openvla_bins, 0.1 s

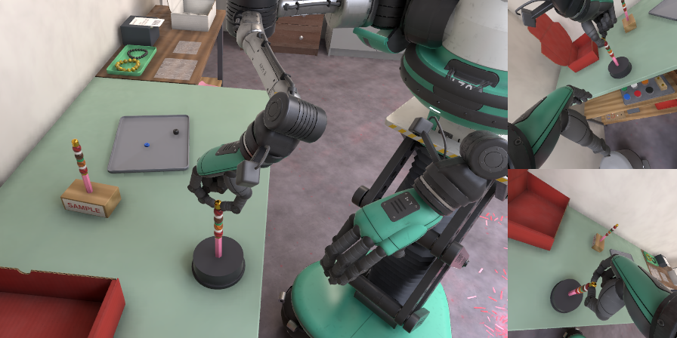R -58 64 644, -5 78 63, -91 -29 29, 1, tips 17 35 106, 19 57 108, 7 45 62, -10 42 56, -22 42 51. L 165 132 592, -6 77 64, 97 -10 21, 96, tips 15 12 123, 21 -106 124, 4 -106 125, -13 -107 122, -28 -104 102. Camera 617, 5 -77 -64

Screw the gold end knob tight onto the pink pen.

128 128 128 128 128 128 1 128 128 128 128 128 128 128 128 128 128 128 128 128 128 128 128 128 128 128 128 128 255 128 128 128 128 128 128 128 128 128 128 128 128 128 128 128
